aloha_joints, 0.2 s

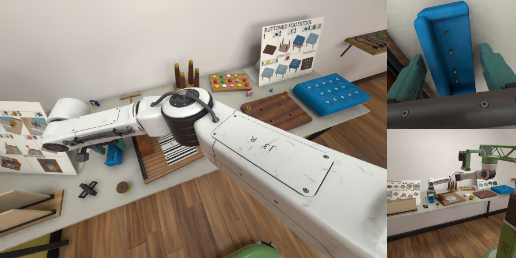R joints -14 74 -94 61 78 -78 84, 839 408 46, 0 0 -100, 13 99 0, 73. Torso joints 412. Base. Head -20 57. Camera 508 171 559, 51 -18 -84, -34 -94 0
[-0.237, 1.284, -1.648, 1.065, 1.353, -1.368, 1.469, 0.78, 0.412, 0.000, 0.000, 0.000, -0.350, 1.002]

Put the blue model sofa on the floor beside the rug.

[-0.255, 1.264, -1.664, 1.022, 1.351, -1.336, 1.452, 0.78, 0.412, 0.000, 0.000, 0.000, -0.349, 1.002]
